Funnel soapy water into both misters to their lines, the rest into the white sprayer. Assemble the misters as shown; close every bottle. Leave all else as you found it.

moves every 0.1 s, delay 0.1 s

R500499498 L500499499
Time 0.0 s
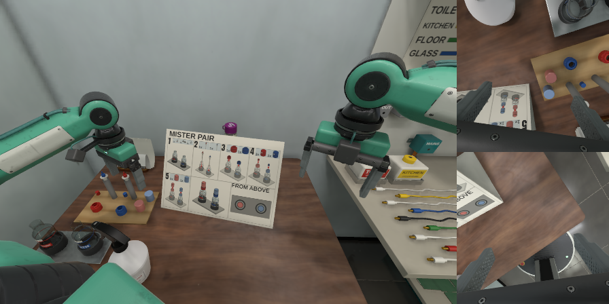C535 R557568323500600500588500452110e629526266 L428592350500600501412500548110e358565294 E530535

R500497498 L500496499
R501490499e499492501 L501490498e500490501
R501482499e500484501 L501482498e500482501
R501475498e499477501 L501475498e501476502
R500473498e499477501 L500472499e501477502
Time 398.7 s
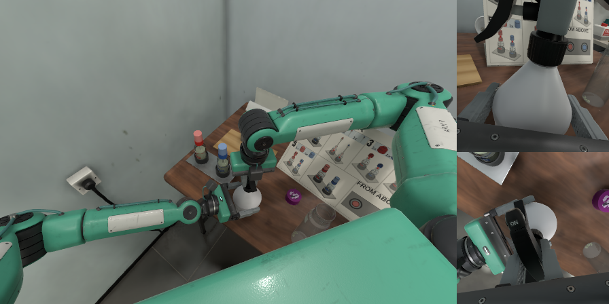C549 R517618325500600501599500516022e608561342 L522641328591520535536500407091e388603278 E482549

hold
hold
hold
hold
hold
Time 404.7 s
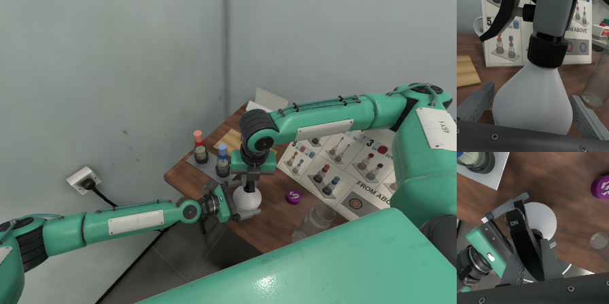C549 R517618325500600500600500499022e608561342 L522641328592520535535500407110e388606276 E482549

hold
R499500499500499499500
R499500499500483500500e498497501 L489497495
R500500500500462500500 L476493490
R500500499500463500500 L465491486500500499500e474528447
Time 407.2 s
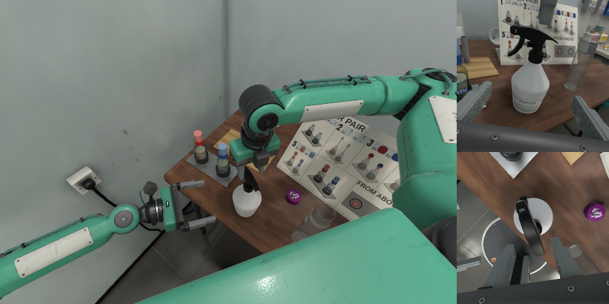C549 R517604325500600500592500538050e608553343 L487624315591520536537500407110e363603241 E482549

B472501475
R502498496500500501500 B457502462
R503497494 B451503457
Re500496500 B454503459
B466502470
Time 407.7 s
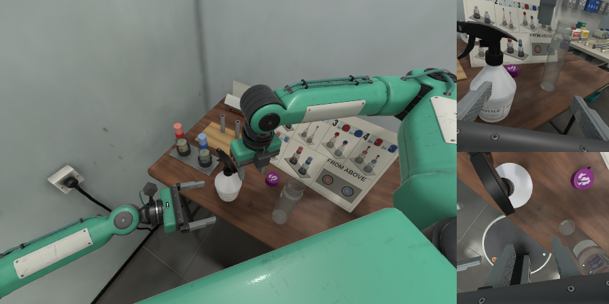C549 R517604324499600500592500538050e605553347 L487623315591520536537500407110e361603241 E482549

B484501485
hold
hold
hold
hold
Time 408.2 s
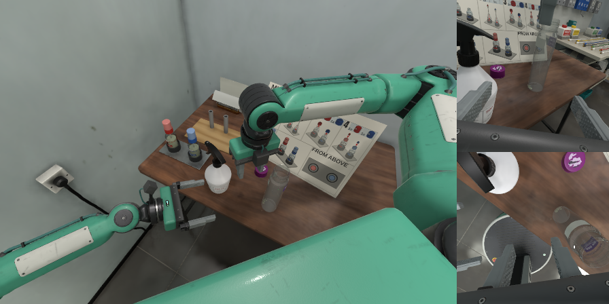C549 R517604325500600499592500538050e608552342 L487624316591520536537499407110e363603240 E482549

hold
hold
hold
hold
hold
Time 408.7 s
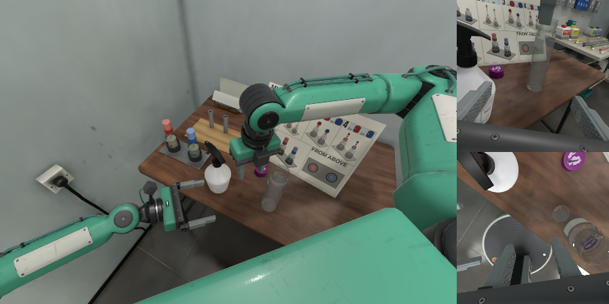C549 R517604325500600500592500538050e608552343 L487623315591520536537500407110e363603241 E482549

hold
hold
hold
R500499499
hold
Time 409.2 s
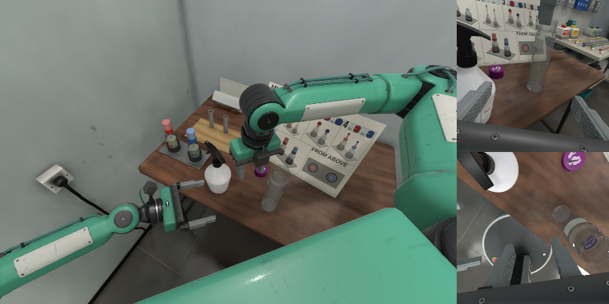C549 R517604325500600500592500538050e608552343 L487623315591520536537500407110e363603241 E482549

hold
hold
hold
hold
hold
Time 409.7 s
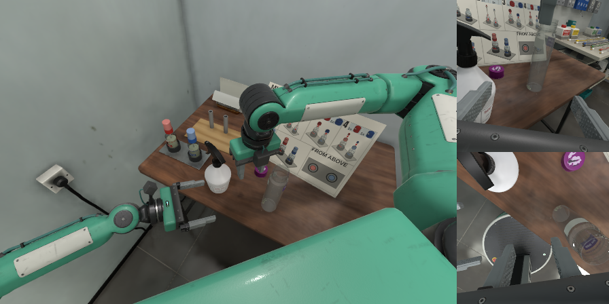C549 R517603325500600500592500538050e608552343 L487623315591520536537500407110e363603241 E482549

hold
hold
hold
hold
hold
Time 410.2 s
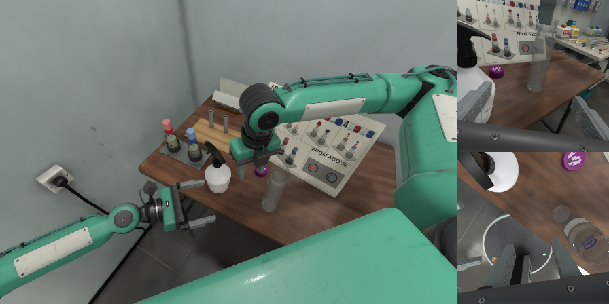C549 R517604325500600500592500538050e608552343 L487623315591520536537500407110e363603241 E482549

hold
hold
hold
hold
hold
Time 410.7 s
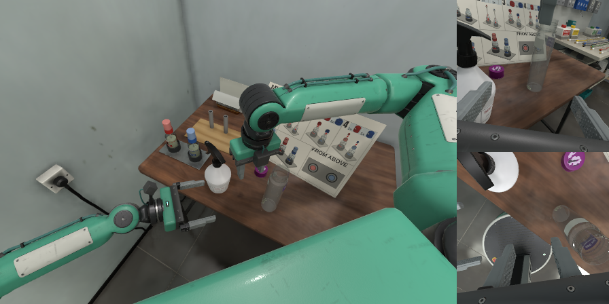C549 R517604325500600500592500538050e608552343 L487623315591520536537500407110e363603241 E482549

hold
hold
hold
hold
hold
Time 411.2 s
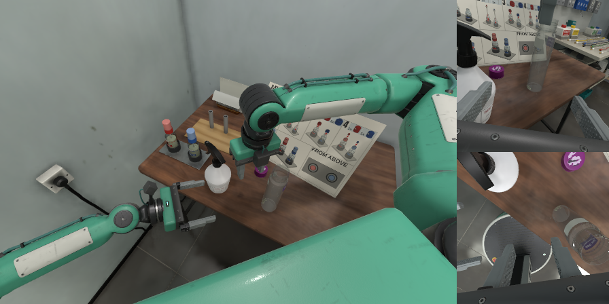C549 R517604325500600500592500538050e608552343 L487623315591520536537500407110e363603241 E482549

hold
hold
hold
hold
hold
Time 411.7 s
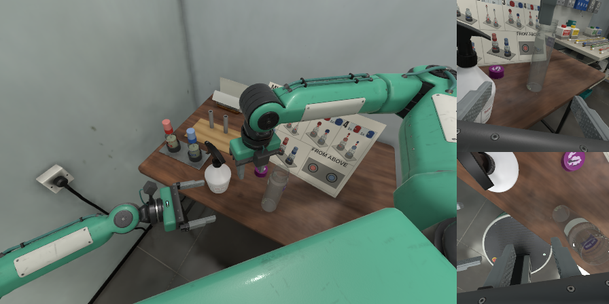C549 R517604325500600500592500538050e608552343 L487623315591520536537500407110e363603241 E482549

hold
hold
hold
hold
hold
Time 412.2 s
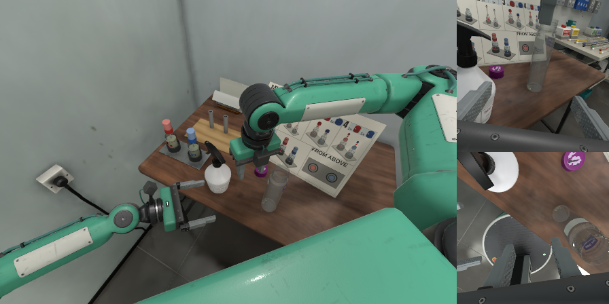C549 R517604325500600500592500538050e608552343 L487623315591520536537500407110e363603241 E482549

hold
hold
hold
hold
hold
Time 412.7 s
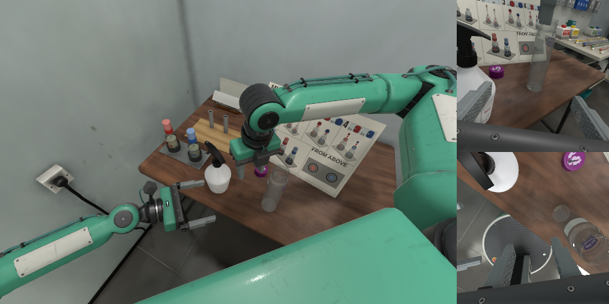C549 R517604325500600500592500538050e608552343 L487623315591520536537500407110e363603241 E482549

hold
hold
hold
hold
R502484502500497500530
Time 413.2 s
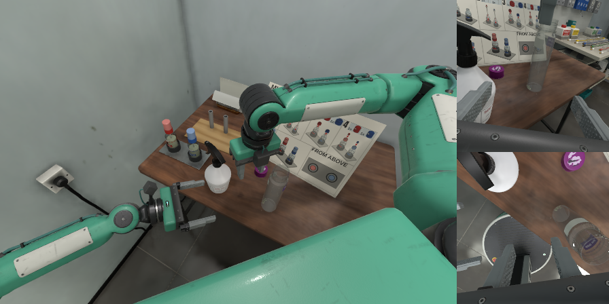C549 R517604325500600500592500538050e608552343 L487623315591520536537500407110e363603241 E482549

R503472507500493500500
R507482515500481500500
R510503522500470500500
R513516527500464500500
R514520529500462500500 L501499499
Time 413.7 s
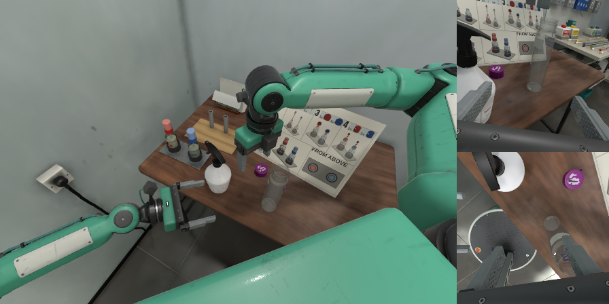C549 R520599332500600500576500565080e612550341 L487623315591520536537500407110e363603241 E482549

R514521529501462500500e514508491
R513521529501462500500e510506493
R513520529501462500500e510506493
R513521529500462500500e506507495
R513521529500462500500e505506496
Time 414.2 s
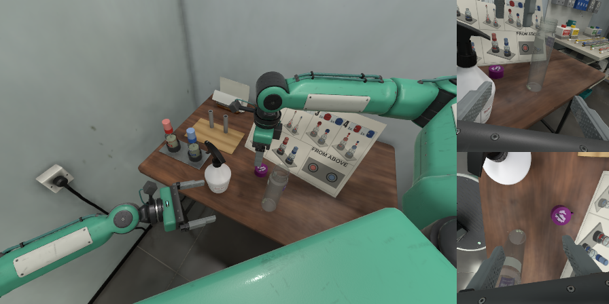C549 R527610348500600500517500599080e618555337 L487624315591520536537500407110e363603241 E482549

R513522529501461500500e503508497
R513521529501461501500e503506497
R512524525501464500500e502507498
R508534517501475500500e499510500
R504543509501488500500
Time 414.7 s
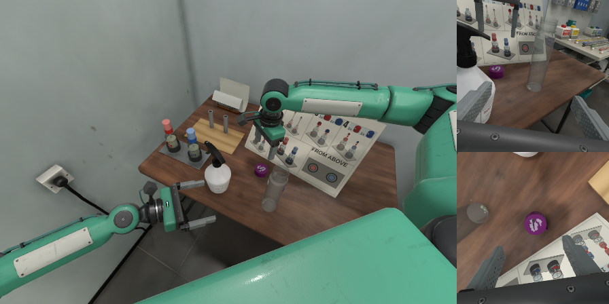C549 R533623363500600500453500588080e620558335 L487624315591520536537500407110e362603241 E482549

R502552503500496500500
R501550500
R500533498
R500511498
hold
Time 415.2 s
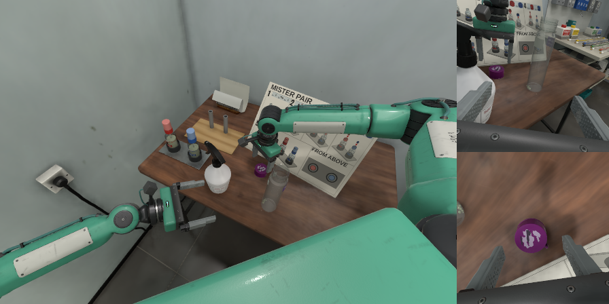C549 R533644365500600499448501585080e618566335 L487623315591520536537500407110e362603241 E482549

hold
hold
hold
hold
hold
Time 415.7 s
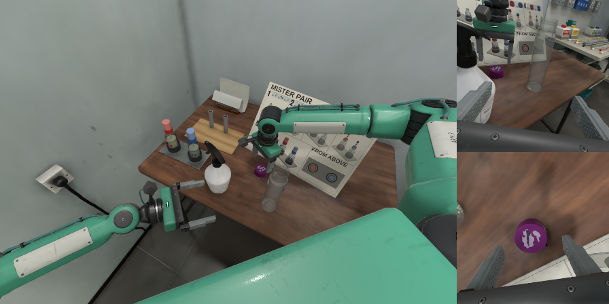C549 R533644365500600500448500585080e618566335 L487623315591520536537500407110e362603241 E482549

hold
hold
hold
hold
hold
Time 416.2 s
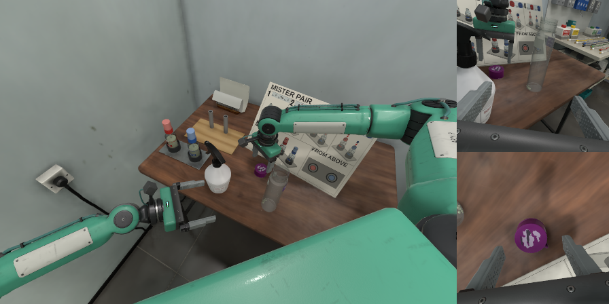C549 R533644365500600500448500585080e618566335 L487623315591520536537500407110e362603241 E482549

hold
hold
hold
hold
hold
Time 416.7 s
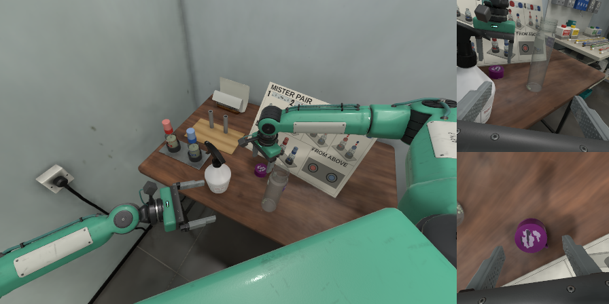C549 R533644365500600500448500585080e618566335 L487623315591520536537500407110e362603241 E482549

hold
hold
hold
hold
hold
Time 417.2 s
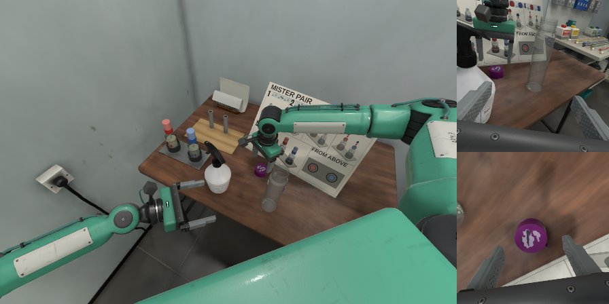C549 R533644365500600500448500585080e618566335 L487623315591520536537500407110e362603241 E482549

hold
hold
hold
hold
hold
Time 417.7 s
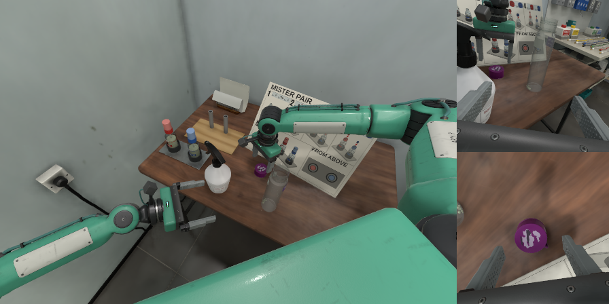C549 R533644365500600500448500585080e618566335 L487623315591520536537500407110e362603241 E482549

hold
hold
hold
hold
hold
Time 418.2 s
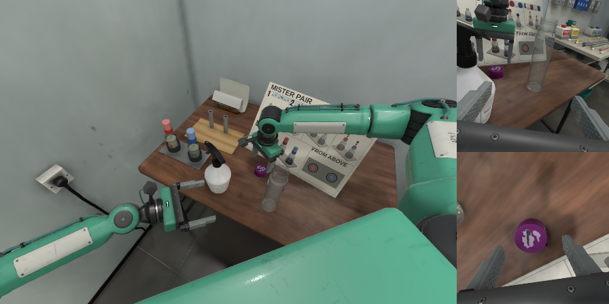C549 R533644365500600500448500585080e618566335 L487623315591520536537500407110e362603241 E482549

hold
hold
hold
R500501499
R501510498
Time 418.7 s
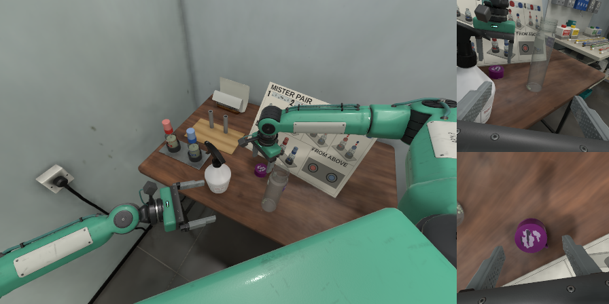C549 R533644365500600500448500585080e618566335 L487623315591520536537500407110e362603241 E482549

R502519497
R502524498
R501523499
R500520498
R500515498e494504503
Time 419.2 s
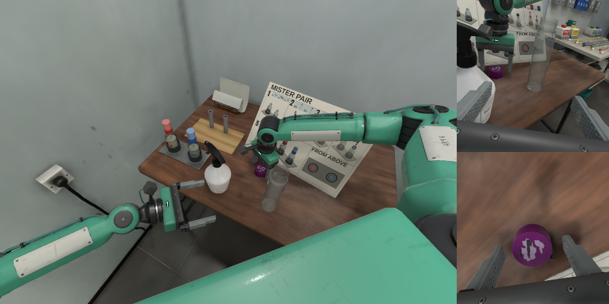C549 R534655364500600499448500585080e617570335 L487623315591520536537500407110e362603241 E482549

R500509499
R500503500501500500460
R500501499501500500460
R500500499500500500460
R500499499500500500460
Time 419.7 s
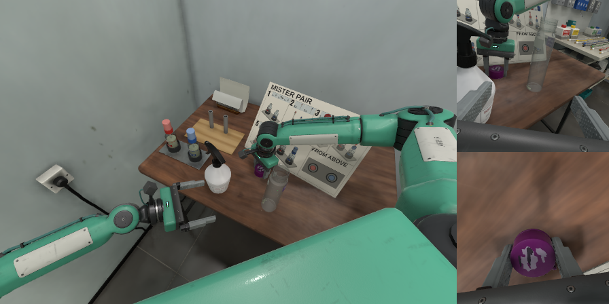C549 R534659364500600500448500585052e616572335 L487623315591520536537500407110e363603241 E482549

R500496499500500500490 L503501499500500500496
R500479499500500500490 L521508502501498499500
R500462500500500500490 L540514505501496497496e519497545
R500458500 L543514504501497496500e520477565
R500465500 L533511503502498497496e518472560
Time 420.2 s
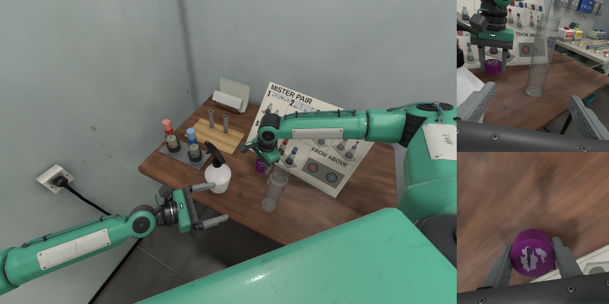C549 R534649364500600500448500585052e618569335 L498627317591516539540499408102e366603250 E482549

R499469499 L527510503502498499500e521485543
R499465498 L531512502501497499497e527503531
R499454499 L540514503501496497500e537516528
R499446499 L541514503501496497500e538521523
R499444499 L524508502501498498500e523513511
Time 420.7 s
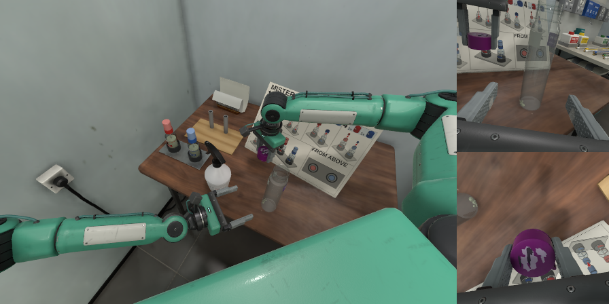C549 R534628364500600500448500585052e621561334 L516634319589511544544500410095e379599273 E482549

R499448495500496500500 L507502500e507504503
R499457488500487500500 Le500500499
R500467481500478500500
R502473477500473500500
R502477475499472500500
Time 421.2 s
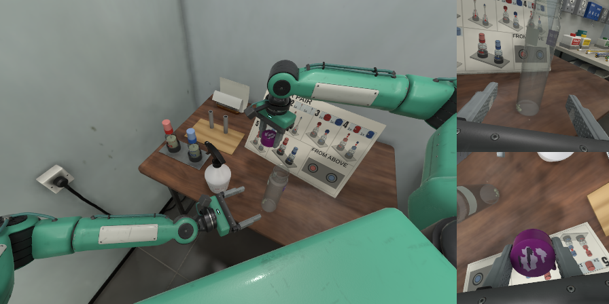C549 R534606359500600501430499572052e623553333 L520636320589510545545500411095e385602276 E482549

R501477475499471500500
R501477475500471500500
R501477474500471500500
R501476474500470500500
R501476474500470500500e502489497
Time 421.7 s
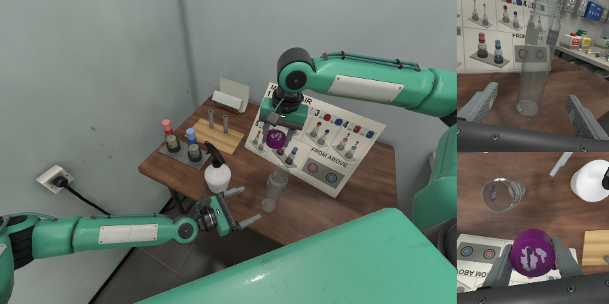C549 R536595346500600500404500526052e626549330 L520636320589510545545500411095e385602276 E482549

R501477475499471500500
R502477475499471500500
R502477474500471500500
R501477474500471500500
R501480478500476500500
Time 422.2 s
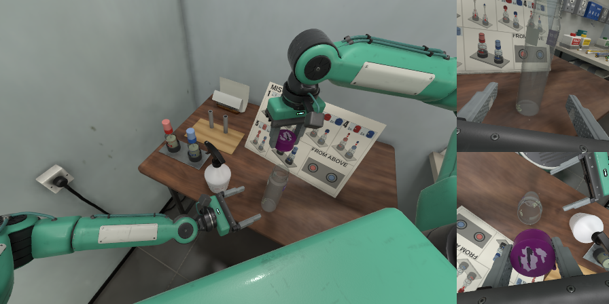C549 R537583333500600501404500473052e628544328 L520636320589510545545500411095e385602276 E482549

R500488488499487500500
hold
R499500499500499500500
hold
R499499498
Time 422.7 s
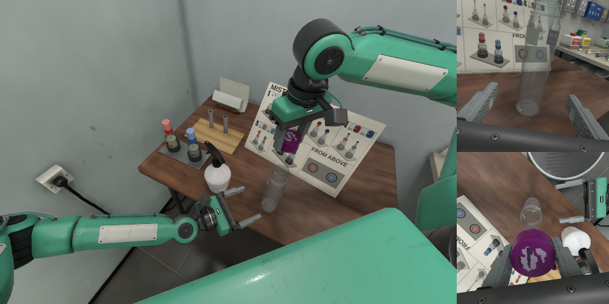C549 R538579329500600500410500456052e628543328 L520636320589510545545500411095e385602276 E482549

hold
hold
R499499498 L499499499
hold
R499498498
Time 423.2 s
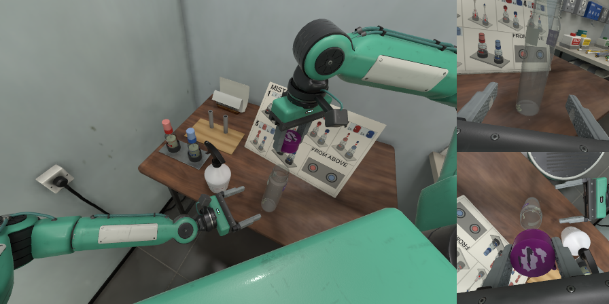C549 R538579329500600500410500457052e628543328 L520636320589510545545500411095e385602276 E482549

hold
R499499499
hold
hold
hold
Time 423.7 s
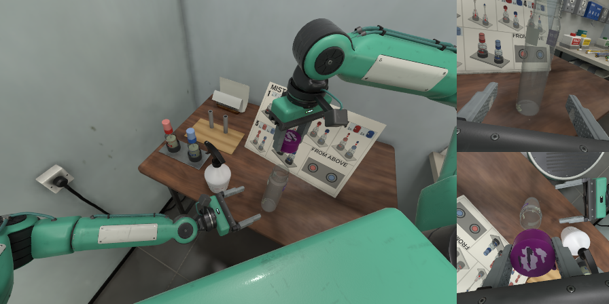C549 R538579329500600500410500457052e628543328 L520636320589510545545500411095e385602276 E482549

hold
L512500504
L526502510
L534502513
L532502514
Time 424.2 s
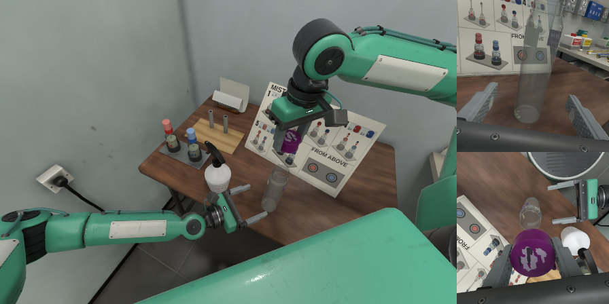C549 R538579329500600500410500457052e628543328 L527636323589510545545500411095e390603280 E482549

L530502513
L529502513e531501516
L526502511
L521501510
L513501505
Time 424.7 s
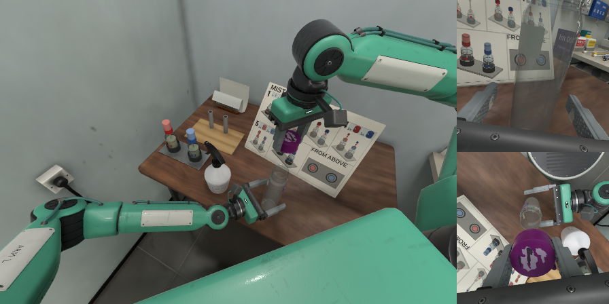C549 R537579329500600500410500457052e628543328 L542638331589510545545500411095e405605288 E482549

L505499502
hold
hold
hold
L499499499500500500460
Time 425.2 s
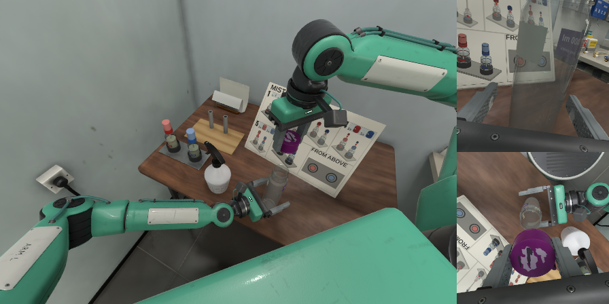C549 R537579329500600500410500457052e628543328 L544639332589510545545500411095e409606289 E482549

L499499499500500500460
L500499499500500500460
L500499499501500500460
L500499499501500500460
L499499499500500500460
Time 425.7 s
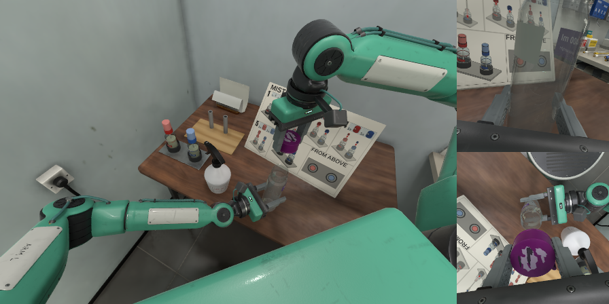C549 R537579329500600500410500457052e628543328 L544639332589510545545500411054e409606289 E482549

L499499499500500500490
L499499499500500500490
L500499498500500500490
hold
hold
